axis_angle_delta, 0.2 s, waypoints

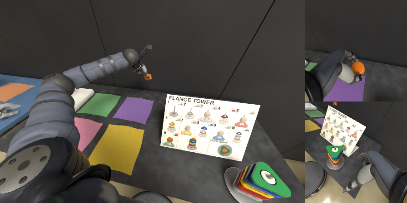R 398 -433 242, -20 28 -94, 80 59 0, 72, tips 15 -12 123, 16 106 124, 6 43 74, -10 40 66, -22 39 60. L 650 388 250, 36 -35 -87, -63 -77 5, 41, tips 15 -18 124, 24 -73 125, 7 -73 125, -10 -43 56, -22 -42 51. Base. Head 30 42. Camera 123 42 584, 64 37 -67, 50 -87 0

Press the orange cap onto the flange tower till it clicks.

right position: 0.0 0.0 0.0; gripper: 7.2; thumb: 0.0 0.0 0.0; index: 0.0 0.1 0.0; middle: 0.0 0.0 -0.1; ring: 0.0 0.0 0.0; little: 0.1 0.0 0.0
left position: -0.6 -4.4 2.0; rotation: -0.04 -0.17 -0.99 4.1; gripper: 2.6; thumb: 0.2 -2.3 -0.5; index: -0.1 1.1 -0.2; middle: 0.0 1.2 -0.4; ring: 0.0 0.0 0.0; little: 0.0 0.0 0.0
base: 0.0 0.0 0.0
